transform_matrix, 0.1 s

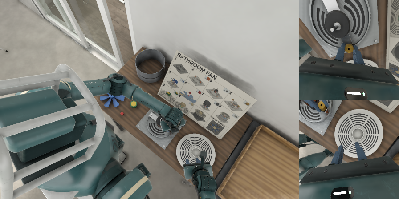R 333 -293 85, 28 37 -88, 79 -62 0, 37. L 382 -111 43, -1 0 -100, 90 -45 -1, 25. Base. Camera 155 -243 1051, 24 30 -92, 73 -68 -4
right matrix: 0.546 0.788 0.284 0.333 0.696 -0.615 0.370 -0.293 0.466 -0.004 -0.885 0.085; gripper: 0.037
left matrix: 0.446 0.895 -0.006 0.382 0.895 -0.446 -0.001 -0.111 -0.004 -0.005 -1.000 0.043; gripper: 0.025
base: 0.000 0.000 0.000

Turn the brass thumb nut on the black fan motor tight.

right matrix: 0.546 0.788 0.283 0.333 0.696 -0.615 0.370 -0.293 0.466 -0.004 -0.885 0.086
left matrix: 0.476 0.879 0.000 0.382 0.879 -0.476 -0.006 -0.111 -0.006 0.003 -1.000 0.043; gripper: 0.000
